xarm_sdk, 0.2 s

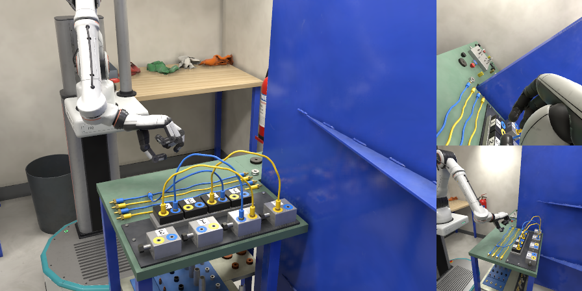R 604 131 164, 36 38 -85, 1 91 41, 12, tips 24 43 155, 25 91 156, 9 61 105, -14 57 94, -30 55 85. Base. Camera 1834 -303 787, -82 40 -41, 43 90 2
arm.set_servo_cartesian([604.1, 131.2, 164.2, 154.4, 18.9, 170.3])
arm.set_gripper_position(75)
arm.move_thumb(24.2, 42.7, 154.6)
arm.move_index(24.5, 90.6, 156.5)
arm.move_middle(9.1, 61.3, 104.9)
arm.move_ring(-13.9, 57.5, 93.8)
arm.move_little(-30.5, 55.5, 84.6)
base.move(0.0, 0.0, 0.0)

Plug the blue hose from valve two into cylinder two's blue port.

arm.set_servo_cartesian([604.0, 109.9, 148.9, 159.2, 10.7, 172.5])
arm.set_gripper_position(74)
arm.move_thumb(24.1, 42.4, 154.5)
arm.move_index(24.5, 90.3, 156.8)
arm.move_middle(9.0, 61.6, 104.8)
arm.move_ring(-14.0, 57.7, 93.2)
arm.move_little(-30.2, 55.1, 84.5)
